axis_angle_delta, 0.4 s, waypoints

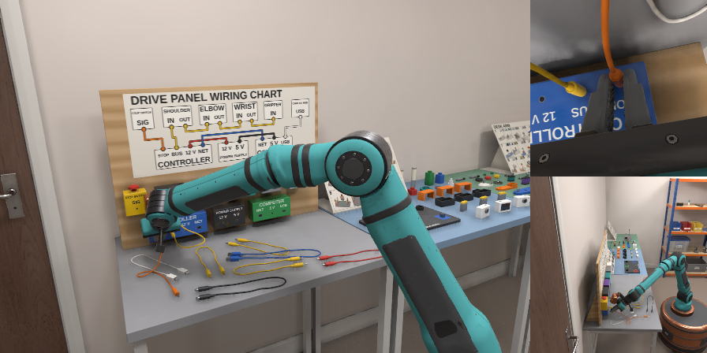R 716 682 58, 73 16 -67, -22 97 -1, 11. Camera -416 562 517, 95 -20 -24, -22 -98 -4

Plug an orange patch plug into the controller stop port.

position: -1.1 -0.3 0.0; rotation: 0.91 0.18 -0.36 0.3; gripper: 0.0
